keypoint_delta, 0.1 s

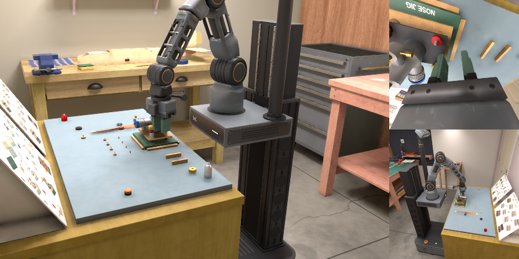R -107 453 1252, 1 100 0, 78 0 -63, 31. Base. Camera 550, 1 34 94, 100 -2 0

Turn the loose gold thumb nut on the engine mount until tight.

R481500480495500503502500497
